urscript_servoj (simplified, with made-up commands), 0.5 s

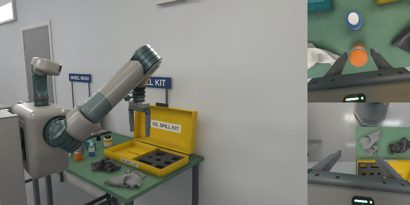R joints 140 26 -129 114 -51 66 -116, 505 -133 322, 0 0 -100, 0 100 0, 128. L joints 70 85 -83 122 81 -79 46, 419 490 65, 0 0 -100, 14 -99 0, 85. Torso joints 735. Base. Camera -289 -1204 697, 63 76 -16, 77 -64 -1
right: servoj([2.4447, 0.4603, -2.2454, 1.9962, -0.8981, 1.1520, -2.0251])
right: rq_move(0)
left: servoj([1.2207, 1.4915, -1.4547, 2.1373, 1.4149, -1.3875, 0.8016])
left: rq_move(86)
set_torso([0.735])
set_base([0.000, 0.000, 0.0000])

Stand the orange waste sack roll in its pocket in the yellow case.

left: servoj([1.2154, 1.4922, -1.4568, 2.1362, 1.4114, -1.3799, 0.8011])
left: rq_move(96)
